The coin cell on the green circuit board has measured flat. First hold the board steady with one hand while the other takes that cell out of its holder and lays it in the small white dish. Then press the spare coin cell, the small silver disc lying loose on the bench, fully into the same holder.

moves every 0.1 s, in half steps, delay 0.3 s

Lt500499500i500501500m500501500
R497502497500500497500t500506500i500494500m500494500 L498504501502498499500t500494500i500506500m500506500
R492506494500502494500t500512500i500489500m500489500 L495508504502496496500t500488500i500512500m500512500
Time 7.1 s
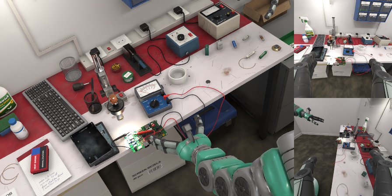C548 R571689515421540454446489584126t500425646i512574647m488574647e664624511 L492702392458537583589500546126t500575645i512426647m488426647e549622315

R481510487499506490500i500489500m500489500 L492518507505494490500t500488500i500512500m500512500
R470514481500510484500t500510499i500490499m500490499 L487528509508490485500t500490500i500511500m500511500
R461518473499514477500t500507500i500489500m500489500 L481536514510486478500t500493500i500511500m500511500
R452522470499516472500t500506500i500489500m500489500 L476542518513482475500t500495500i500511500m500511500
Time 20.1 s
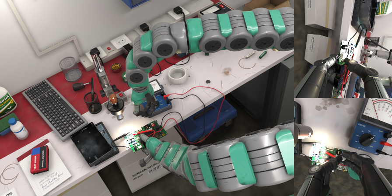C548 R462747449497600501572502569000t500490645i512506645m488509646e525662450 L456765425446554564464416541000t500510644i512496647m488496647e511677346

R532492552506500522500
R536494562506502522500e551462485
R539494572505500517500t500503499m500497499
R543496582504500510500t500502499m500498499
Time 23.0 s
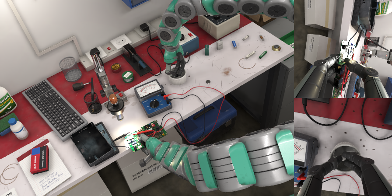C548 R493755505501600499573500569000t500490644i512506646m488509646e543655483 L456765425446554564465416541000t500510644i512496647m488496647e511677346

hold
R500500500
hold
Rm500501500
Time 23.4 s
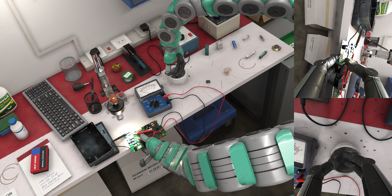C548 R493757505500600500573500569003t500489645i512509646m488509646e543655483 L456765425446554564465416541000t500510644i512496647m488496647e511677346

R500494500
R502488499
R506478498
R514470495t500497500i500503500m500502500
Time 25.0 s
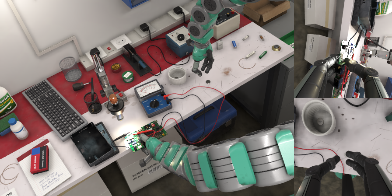C548 R521750497498600500573501569013t500484645i512514647m488514647e557636468 L456765425446554564465416541000t500510644i512496647m488496647e511677346

hold
hold
hold
R503506500
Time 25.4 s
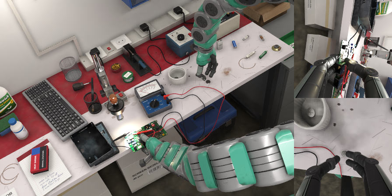C548 R525756496500600500573501569013t500484645i512514647m488514647e556638469 L456765425446554564465416541000t500510644i512496647m488496647e511677346

R503512500
R506520500
R506524500
R506524500
R501518502
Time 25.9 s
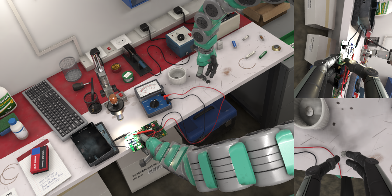C548 R525757496500600500573500569013t500484645i512514647m488514647e556639469 L456765425446554564465416541000t500510644i512496647m488496647e511677346

R500512500
R500508500
R500506500
hold
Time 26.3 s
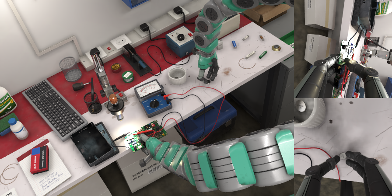C548 R526761496500600499573500569013t500484645i512514647m488514647e555642470 L456765425446554564465416541000t500510644i512496647m488496647e511677346

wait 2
R498500501t500503500i500497500m500497500
Rt500505500i500495500m500495500
R500500500m500495500
Rt500505500i500495500m500495500
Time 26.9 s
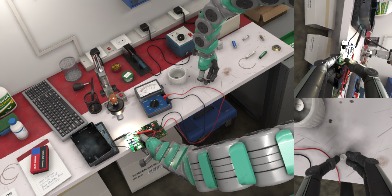C548 R526762496500600500573500569013t500484645i512514647m488514647e555643470 L456765425446554564465416541000t500510644i512496647m488496647e511677346

Rt500505500i500495500m500494500
Rt500505500i500499500m500494500
Rt500502499i500498499m500498499
Rt500503498i500497498m500496498
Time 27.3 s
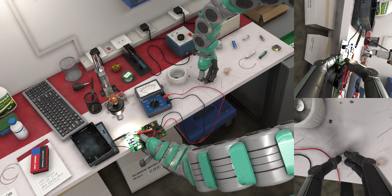C548 R526762496500600500573500569004t500489646i512510647m488510647e555643470 L456765425446554564465416541000t500510644i512496647m488496647e511677346

Rt500504497i500495498m500495497
R500498500
R500494500
R500490500m500496498
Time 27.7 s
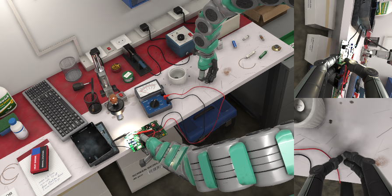C548 R526762496500600500573500569000t500491645i512509647m488508647e555643470 L456765425446554564465416541000t500510644i512496647m488496647e511677346

R500488500
R500488500
R500490500
hold
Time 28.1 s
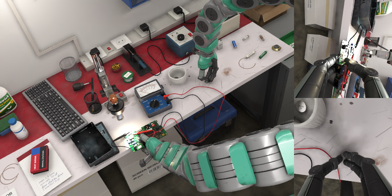C548 R526761496500600500573500569000t500491645i512508647m488508647e555642470 L456765425446554564465416541000t500510644i512496647m488496647e511677346

hold
hold
R500494500
R500486500
R496472498
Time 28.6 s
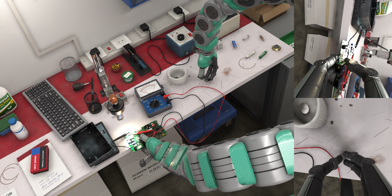C548 R526759496500600500573500569000t500491645i512508647m488508647e556640469 L456765425446554564465416541000t500510644i512496647m488496647e511677346

R491460492
R480450483503500503500
R468448475504500507500
R453454462505500514500
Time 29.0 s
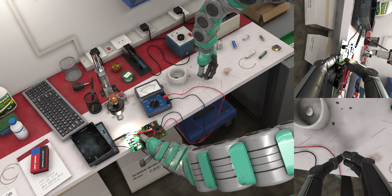C548 R525755496500600500573500569000t500491645i512508647m488508647e557639469 L456765425446554564465416541000t500510644i512496647m488496647e511677346

R440464449503498521500
R430476442507498529500
R425486436508500533500
R419492432508500533500
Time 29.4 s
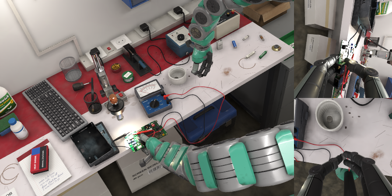C548 R517745490492600503572504569000t500491645i512508647m488508647e559632461 L456765425446554564464416541000t500510644i512496647m488496647e511677346

R415494431507500529500
R415496431
R417500432500500503500
R419502438498500491500
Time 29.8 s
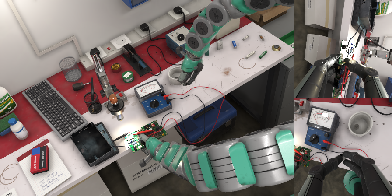C548 R503742478473596507570515570000t500491645i512508647m488508647e559630450 L456765425446554564464416541000t500510644i512496647m488496647e511677346

R430506444494500481500e443538489
R435510448493500477500e436536519
R440508456493500477500e434538531
R443510459493500477500e433544532
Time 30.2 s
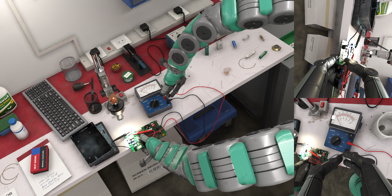C548 R484742462472596508570515570000t500491645i512508647m488508647e551635438 L456765425445554564465416541000t500510644i512496647m488496647e511677346

R446510462493500480500e432552528
R447516464495500483500e434560518
R450524464495500486500e436568509
R458532470497500487500e445566498
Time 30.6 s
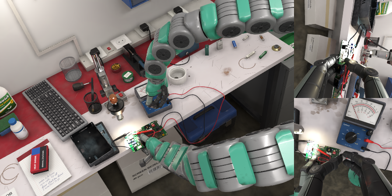C548 R471743452489599503572506569000t500491645i512508647m488508647e537644442 L456765425445554564465416541000t500510644i512496647m488496647e511677346

R468536475498500491500e457560493
R477530483
R488522489
R495510494
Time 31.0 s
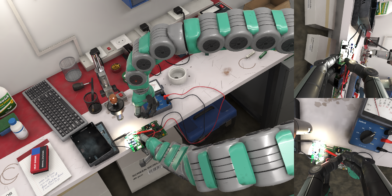C548 R462749445499600501573500569000t500491645i512508647m488508647e524658444 L456765425445554564464416541000t500510644i512496647m488496647e511677346

R497504497
hold
hold
R500504500
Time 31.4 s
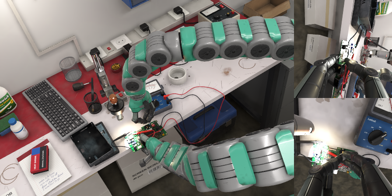C548 R460753443500600501573499569000t500491645i512508647m488508647e520664443 L456765425445554564465416541000t500510644i512496647m488496646e511677346

R500510500
R500520500
R503526500
R503526500499502498500
R502524499
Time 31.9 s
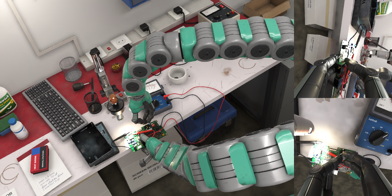C548 R459753443500600500572500569000t500491645i512508647m488508647e520665443 L456765425445554564465416541000t500510644i512496647m488496646e511677346

R500520500
R500512500
R500506500
R500504500t500505498
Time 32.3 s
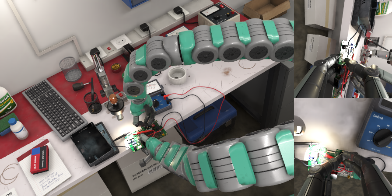C548 R460759443501600500573500568000t500491645i512508647m488508647e519668444 L456765425445554564465416541000t500510644i512496647m488496647e511677346

Rt500503499i500498499m500498499
Rt500498500i500502500m500502500
R500502500t500495500i500504500m500505500
Ri500505500m500506500
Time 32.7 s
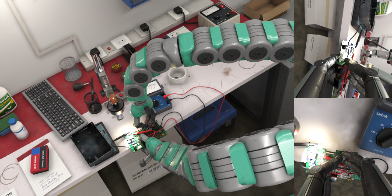C548 R460761443501600500573500568000t500491645i512508647m488508647e519669443 L456765425445554564465416541000t500510644i512496647m488496646e511677346

Rt500495501
Rt500496501i500502500m500502500
R500496500t500497501
R500490500
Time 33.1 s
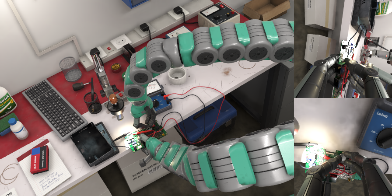C548 R460761443501600500573500568006t500488645i512511647m488511646e519669443 L456765425445554564465416541000t500510644i512496647m488496646e511677346

R500486500t500500501
R500488500t500501500
R500494500
R500498500
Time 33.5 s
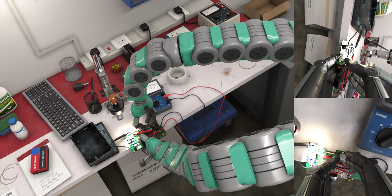C548 R460760443500600500573500568011t500485646i512513647m488513647e519668443 L456765425445554564465416541000t500510644i512496647m488496646e511677346

hold
hold
R500500500503500503500t500503500i500497500m500497500
R500500500505500506500t500505500i500495500m500495500
R498500501509500511500t500505500
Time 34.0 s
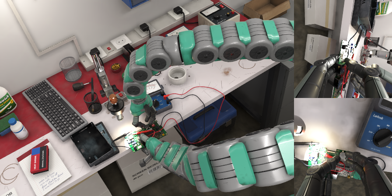C548 R460758443500600500573500568011t500485646i512513647m488513647e519667443 L456765425445554564465416541000t500510644i512496647m488496647e511677346

R496498501515500514500t500505500i500495500m500495500
R494496500521500518500t500505500i500495500m500495500
R496498498524500521500t500503499i500498499m500498499
R496500498521500521500t500510496i500492497m500492497
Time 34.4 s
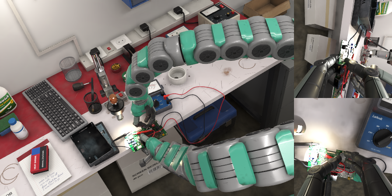C548 R460758444497600503573500568003t500489646i512509647m488510647e521665441 L456765425445554564465416541000t500510644i512496647m488496647e511677346

R496500501520500520500t500518490i500486493m500486493
R498506501516500515500t500523486i500482491m500482491
R499510498511500512500t500516491i500487494m500488494
R497512500505500506500t500508496i500493497m500493497
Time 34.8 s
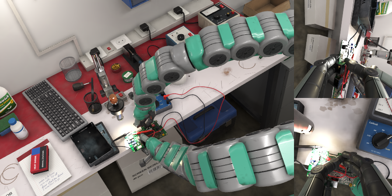C548 R458758444483597519573500568000t500494645i512505646m488505646e526660431 L456765425446554564464416541000t500510644i512496647m488496646e511677346

R501514502t500501499i500499500m500499500
R500514503t500498501i500502501m500502501
R500518503t500499500
R500522503i500501500m500503502
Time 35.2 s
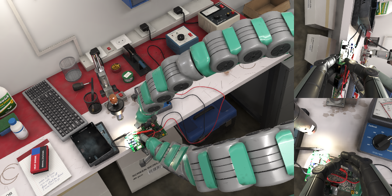C548 R457759444474593527573500568000t500498643i512502645m488502645e528660426 L456765425445554564465416541000t500510644i512496647m488496646e511677346

R500524503
R498524501t500500499
R498524501m500504504
R500524500501500502500
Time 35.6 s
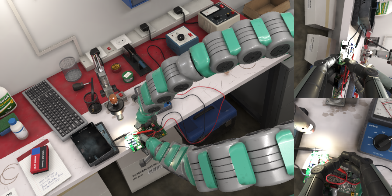C548 R457760444474593527573500568000t500495644i512504646m488502643e528661426 L456765425445554564464416541000t500510644i512496647m488496646e511677346

hold
hold
Ri500499500
Rt500500501
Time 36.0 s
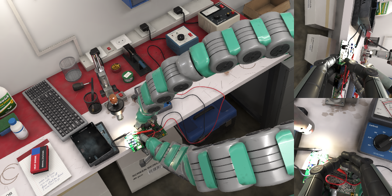C548 R457761444474593527573501569000t500494643i512504646m488501642e528661426 L456765425445554564464416541000t500510644i512496647m488496647e511677346

R499522498
R499520498m500505505
R499516498
R499512498
R499508498t500500499m500505504
R500504500
R500496500
R502490499499500498500
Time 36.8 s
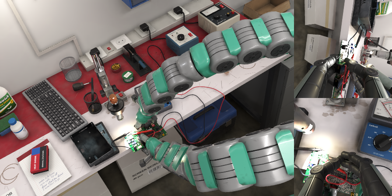C548 R457760444474593527573501569000t500494644i512503646m488502642e528661426 L456765425445554564464416541000t500510644i512496647m488496647e511677346

R502486499495500494500
R503484500492500491500
R503486500487500488500t500497501i500503500m500503501
R503488500483500483500t500491501i500509501m500508501
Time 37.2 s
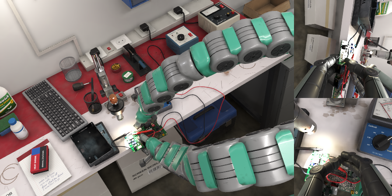C548 R458759444475593526573500569000t500494644i512503646m488505645e529660426 L456765425445554564464416541000t500510644i512496647m488496647e511677346

R503492500479500479500t500488502i500512501m500511501
R503496500476500479500t500490501
R501496502479500482500i500506500
R504498502483500483500t500498500i500503500m500502500
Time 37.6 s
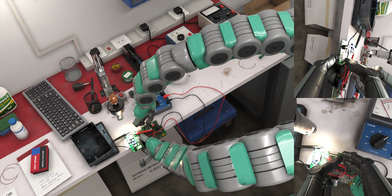C548 R458756444485597516573500569002t500489644i512507646m488510646e526658431 L456765425445554564464416541000t500510644i512496647m488496647e511677346

R504500499489500488500
R503500500493500492500t500501500
hold
R498500501m500499500
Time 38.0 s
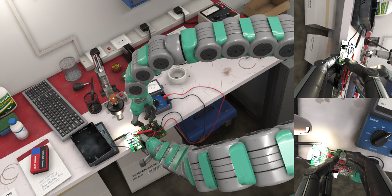C548 R459755443497600503573500568017t500481645i512515646m488517647e521663441 L456765425445554564464416541000t500510644i512496647m488496647e511677346

hold
hold
R503498500498500501500t500494500i500507500m500506500 Lt500482490i500516491m500516491
R506494500500500503500t500488500i500512500m500512500 Lt500498497i500498497m500499497
R510488499500500506500t500484500i500517500m500517500 Lt500516501i500480500m500480500
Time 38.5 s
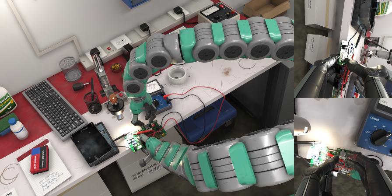C548 R460755443500600500573500568016t500482645i512516646m488516647e520665443 L456765425445554564464416541000t500510644i512496647m488496647e511677346

R511480498499500508500t500483500i500518500m500518500 Lt500521502i500474500m500473500
R520476501501500510500 Lt500524503i500474501m500473501
R523476501501500513500 Lt500513501i500484500m500484500
R527472500502500514500 Li500493500m500494500
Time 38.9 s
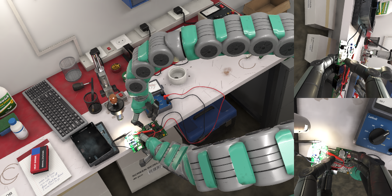C548 R461754443497600500573503568041t500470645i512528647m488528647e522662442 L456765425446555564464416541011t500516644i512488646m488488646e511677346

R524472500502500514500
R524470500502500514500 L502500499
R525474502501500513500 L503498497
R525470502501500513500 L505498493
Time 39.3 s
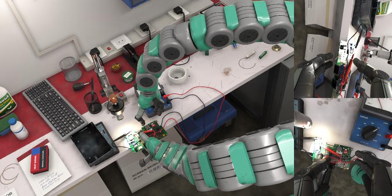C548 R466748444487599501572509569059t500461645i512538646m488538647e529650440 L456765425446555564464416541049t500534645i512468647m488467646e511677346

R524472500501500513500 L509498489
R526472499502500511500 L515496484
R523474499501500513500 L520494480
R521478500502500511500 L523494472
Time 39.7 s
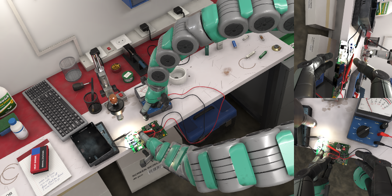C548 R471742444477597501571516569060t500461645i512538646m488538647e538640437 L456765424445555564464416541049t500534645i512468647m488468647e511677345

R516478500501500510500 L526494466
R511488501500500506500 L528496465
R507492502501500504500 L526496469
L519496476e504492478
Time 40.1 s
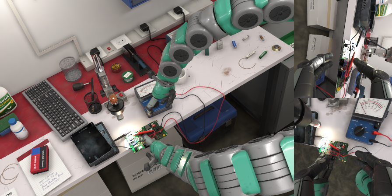C548 R475737444468595502569522569060t500461645i512538646m488538647e546632435 L461764419445555563464416541049t500534645i512468647m488468647e512675340

L514498485
hold
L503502497
hold
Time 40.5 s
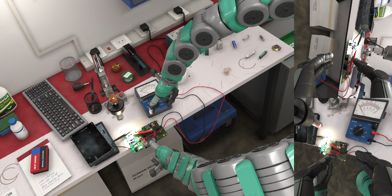C548 R477735444466594502569523569060t500461645i512538646m488538647e549630435 L465763413445555563464416541049t500534645i512468647m488468647e513674333

L500500500
hold
hold
hold
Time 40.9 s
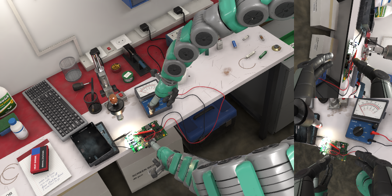C548 R477735444466594502569523569060t500461645i512538646m488538647e549630435 L466763412445555564464416541049t500534645i512468647m488468647e513674332

hold
hold
hold
hold
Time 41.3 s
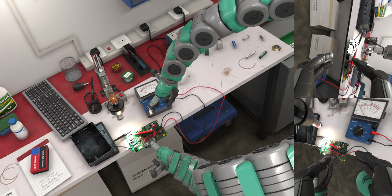C548 R477735444466594502569523569060t500461645i512538646m488538647e549630435 L466763412446555564464416541049t500534645i512468647m488468647e513673332

hold
hold
hold
hold
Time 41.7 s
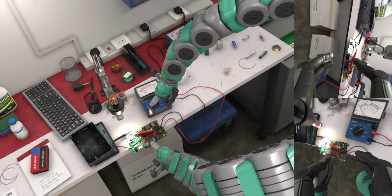C548 R477735444466594502569523569060t500461645i512538646m488538647e549630435 L466763412446555564464416541049t500534645i512468647m488468647e513674332

done
